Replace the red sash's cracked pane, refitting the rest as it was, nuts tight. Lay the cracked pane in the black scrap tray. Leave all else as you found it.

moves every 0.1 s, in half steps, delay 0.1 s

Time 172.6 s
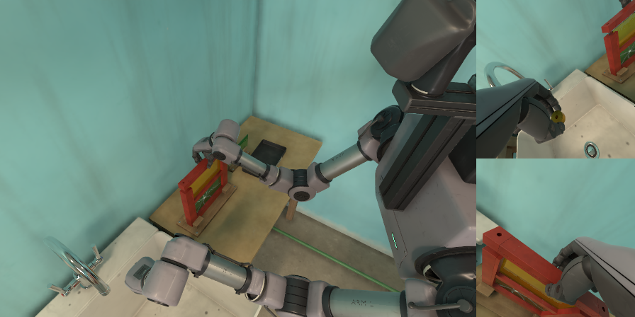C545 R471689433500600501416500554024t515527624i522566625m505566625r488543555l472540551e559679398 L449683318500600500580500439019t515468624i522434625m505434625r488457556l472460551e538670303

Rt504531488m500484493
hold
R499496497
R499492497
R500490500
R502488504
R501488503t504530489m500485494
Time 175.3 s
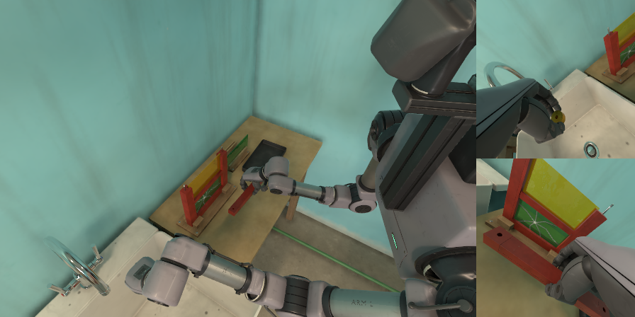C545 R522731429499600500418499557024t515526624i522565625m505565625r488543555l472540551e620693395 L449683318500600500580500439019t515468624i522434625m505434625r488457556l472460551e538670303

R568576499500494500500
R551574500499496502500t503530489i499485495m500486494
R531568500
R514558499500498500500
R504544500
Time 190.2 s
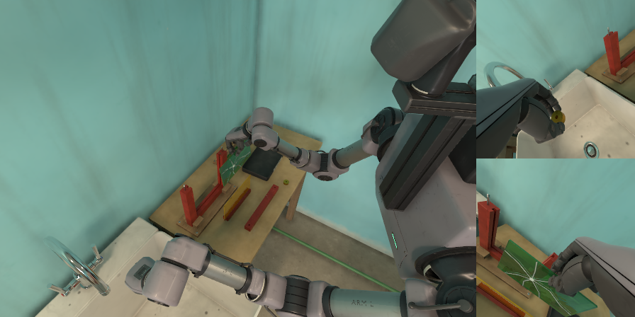C545 R504690451505600500412505548000t514540624i521553625m505552625r488542556l472539551e596678437 L449683318500600500580500439019t515468624i522434625m505434625r488457556l472460551e538670303

R522530602495480490500
R523532598493480491500
R528538596493482491500
R534542595495488490500
R541546588495494490500
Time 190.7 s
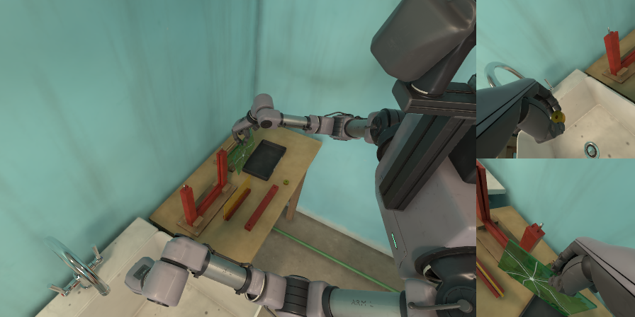C545 R512700477516599496406517531000t514540624i521553625m505552625r488542556l472539551e608657459 L449683318500600500580500439019t515468624i522434625m505434625r488457556l472460551e538670303

R549552581495498490500
R557556572496502491500
R560558559496508491500
R568564550496514488500
R572566543496518488500
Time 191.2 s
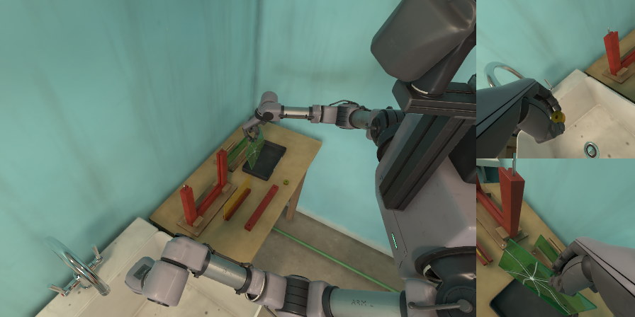C545 R528715497525596490409527532000t514540624i521553625m505552625r488542556l472539551e613652462 L449683318500600500580500439019t515468624i522434625m505434625r488457556l472460551e538670303

R570562535496518491500
R563556527498518492500
R545540518498514492500
R526522511499510495500
R510508506
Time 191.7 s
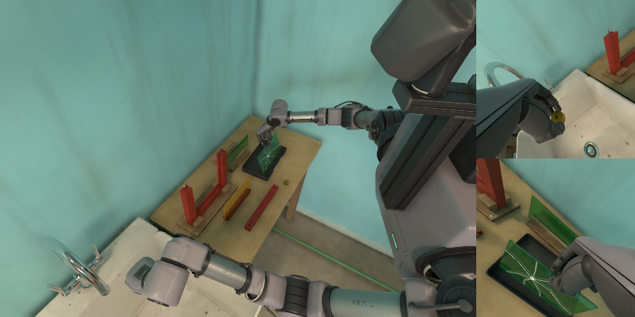C545 R544730503531593482418536544000t514540624i521553625m505552625r488542556l472539551e617653461 L449684318500600500580500439019t515468624i522434625m505434625r488457556l472460551e538670303

R503502502
hold
hold
hold
hold
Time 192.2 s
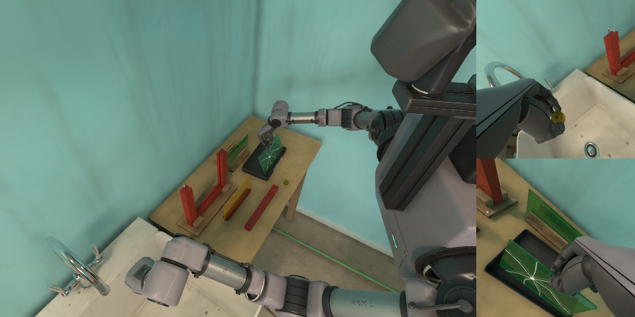C545 R545730504531593482418536545000t514540624i521553625m505552625r488542556l472539551e617653461 L449683318500600500580500439019t515468624i522434625m505434625r488457556l472460551e538670303

R502508501497498498500
R503518502493494496500
R506524501491494495500
R504526500493494496500
R504524500
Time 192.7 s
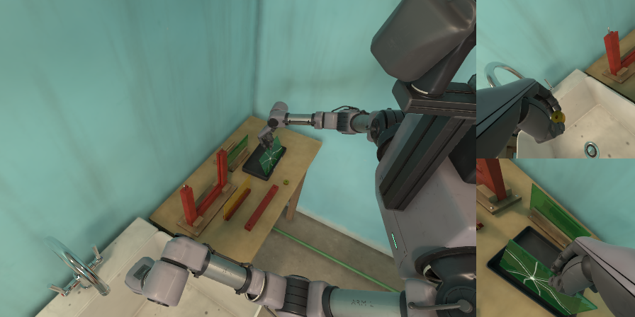C545 R547735504535591478418541540000t514540624i521553625m505552625r488542556l472539551e612658458 L449683318500600500580500439019t515468624i522434625m505434625r488457556l472460551e538670303

R503518499498498499500t506529486i499485493m500484490r500501500l500501500
R503508499t502510496i500495498m500494497r500501500
R500502500t499500500i500501500m500501500r500499500l500499500
Rt499500500r500499500l500499500
Rt499500500i500501500m500501500
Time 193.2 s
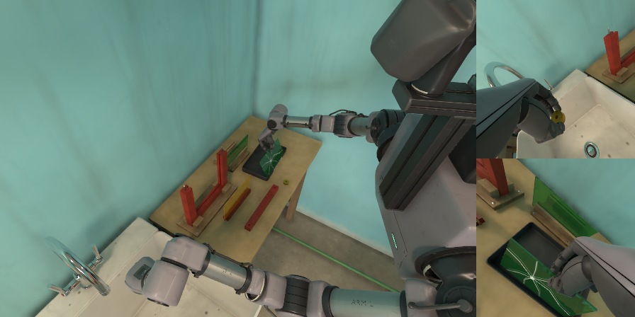C545 R547738504536591478418542539002t514538624i521555625m505554625r488542556l472539551e610659457 L449683318500600500580500439019t515468624i522434625m505434625r488457556l472460551e538670303

Rt500500499m500501500
Rt500498499i500502499m500503499
Rt500493499i501507499m500508499r500499503l500499502
Rt500491501i501511500m500510500r500499505l500499504
Rt500494501i501511500r500499505l500500506
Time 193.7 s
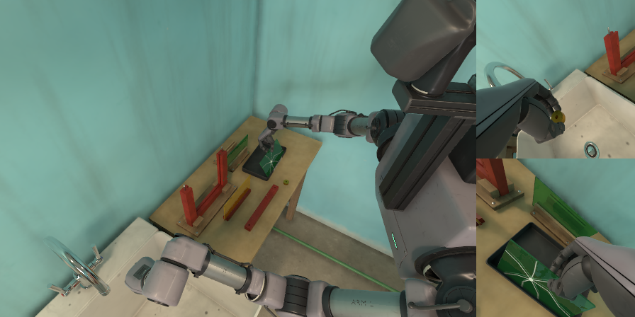C545 R547738504536591478418542539015t514532623i522562625m505561625r488541559l473538553e610659457 L449683318500600500580500439019t515468624i522434625m505434625r488457556l472460551e538670303

Ri501508500m500503500r500499506l500499505
Ri500502500r500499505l500499504
R499500502t501500500i500497501l500499503
R492508505i500495501r500500502
R486518508
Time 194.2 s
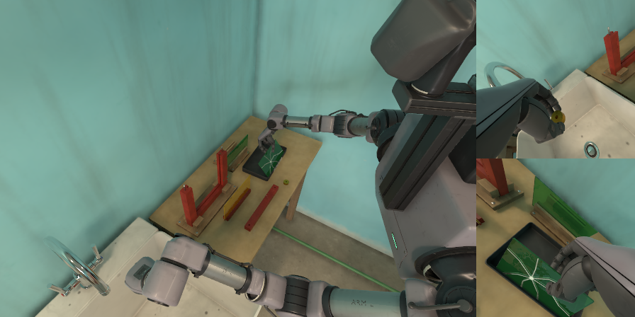C545 R547739504536591478418542539021t515529624i522567626m505565625r489540565l473537559e609660456 L449683318500600500580500439019t515468624i522434625m505434625r488457556l472460551e538670303

R479526511
R477532512502500501500m500499500 Lt503475490
R478534510502500504500
R481532508503500507500i500498499
R486530508505500508500
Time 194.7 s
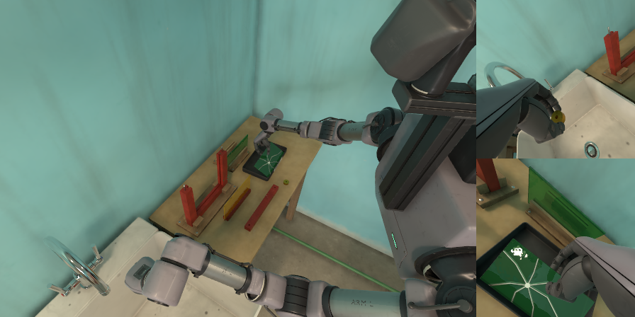C545 R541747507533592478417539539020t515529624i522565626m505564625r489540566l473537560e595665451 L449683318500600500580500439019t515468624i522434625m505434625r488457556l472460551e538670303

R488528509505500508500
R485518510504500505500
R485508510
R490502505
Ri500501501m500503501
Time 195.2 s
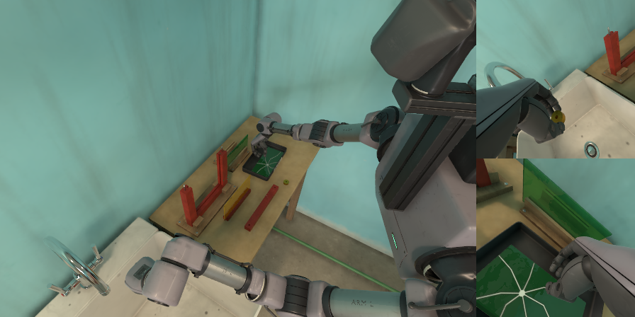C545 R538751509530593481415535540018t515529624i522564625m505562624r489540566l473537560e586665449 L449683318500600500580500439019t515468624i522433625m505434625r488457556l472460551e538670303

hold
Rm500504501
R500500500m500504501
R500490500
R500476500m500505501
R500454500500500500500m500501500
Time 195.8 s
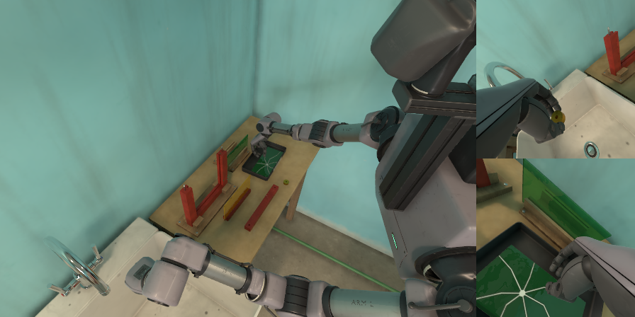C545 R537750509530593481415535540021t515530624i522565626m505565626r489540566l473537560e589665450 L449683318500600500580500439019t515468624i522433625m505434625r488457556l472460551e538670303

R496436500501500503500m500499500
R479432497505502508500
R460434492510504515500
R443446489512506523500m500499500
R435458491514508527500
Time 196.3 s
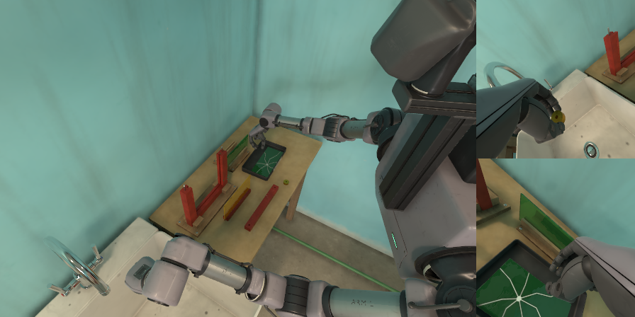C545 R531733509522597486414525544020t515530624i522565626m505565626r489540566l473537560e603662455 L449683318500600500580500439019t515468624i522433625m505434625r488457556l472460551e538670303

R430462495517508529500
R428464499519506530500
R429472497518504527500
R431482494516504524500
R451492492512502519500
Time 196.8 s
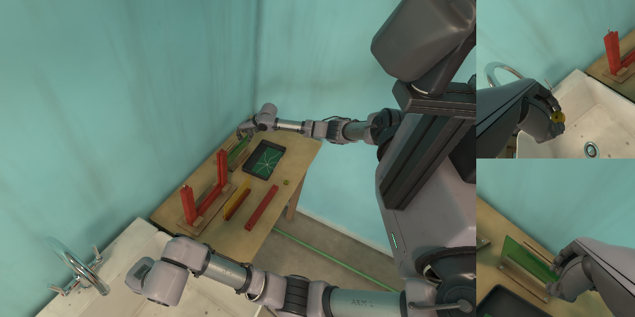C545 R509723508494600503414493551020t515530624i522565626m505564626r489540566l473537560e601667451 L449683318500600500580500439019t515468624i522433625m505434625r488457556l472460551e538670303

R471496494509502512500
R488498497
hold
hold
hold
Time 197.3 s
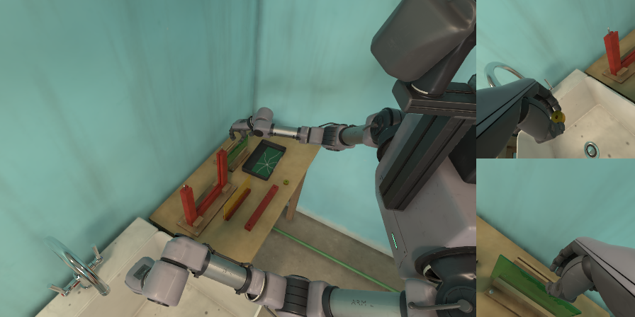C545 R504723507488599507415486551020t515530624i522565626m505564626r489540566l473537560e599669449 L449683318500600500580500439019t515468624i522433625m505434625r488457556l472460551e538670303

hold
hold
R501514498
R502528497502500501500t500501500i500497500m500498500
R503540495t500504500i499493500m500494500
R502546497501500503500
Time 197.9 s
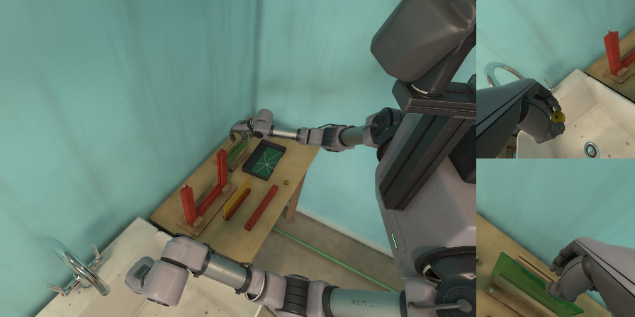C545 R505727507488599508415485551018t515530624i522563626m505563626r489540566l473537560e598671446 L449683318500600500580500439019t515468624i522433625m505434625r488457556l472460551e538670303

R501538498t500504500i499493499m500494499
R501526498t500504500i499493499m500494499
R500514500t500504500i499494500m500495500
Rt500504500i500495500m500496500
Rt500504500m500496500
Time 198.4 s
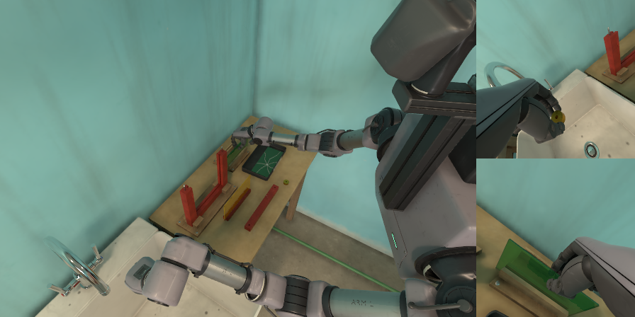C545 R505734506487599508415485551003t515536624i521553626m505554625r489540566l473537560e596673444 L449683318500600500580500439019t515468624i522433625m505434625r488457556l472460551e538670303

Rt501514495i499492496m500494497r500500499l500500499
R500498500t503528487i499485493m500488493r500500497l500500497
R500488500t506539478i498479489m500483489
R499472502t506537479r500500497
R499448502t506537479i498477489m500482489r500500497l500500498
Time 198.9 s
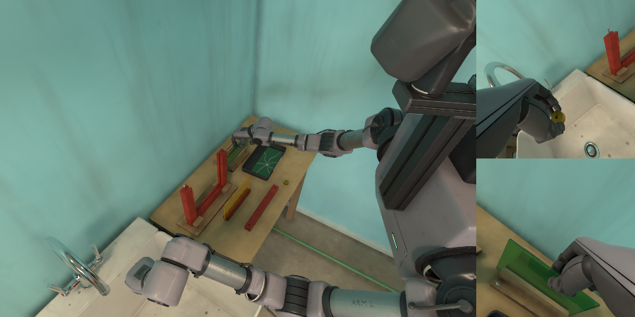C545 R505733506487599508415485551000t515539624i521552625m505552625r489540563l473537557e597672445 L449683318500600500580500439019t515468624i522433625m505434625r488457556l472460551e538670303

R495426497l500500498
R484420481r500500497l500500498
R469430463501500498500i498477488r500501497l500500498
R452440443
R442444433r500501498l500501498
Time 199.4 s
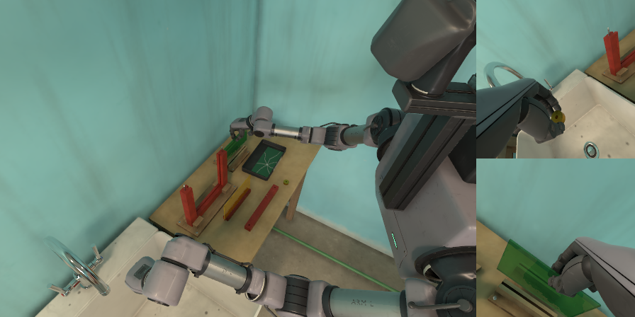C545 R500715501488599509415485551000t515539624i521552626m505552625r488541559l473537554e599670447 L449684318500600500580500439019t515468624i522433625m505434625r488457556l472460551e538670303

R441448432501502498500
R441448432r500501498l500501498
R441444432
R444442434
R445438436501498498500r500501499l500501499
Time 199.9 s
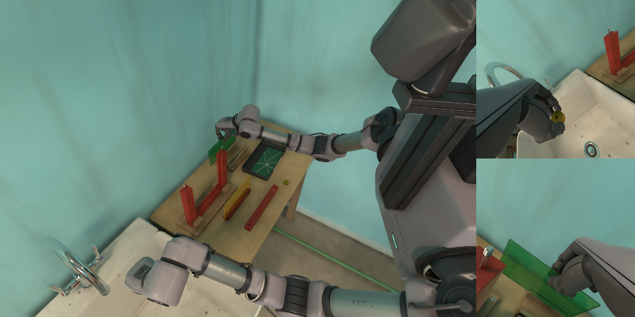C545 R484700482488599510416485552000t515539624i521552626m505551625r488542556l473538552e583675436 L449683318500600500580500439019t515468624i522433625m505434625r488457556l472460551e538670303

R448438436
R450438435
R456438429501500498500
R466444424
R475448413
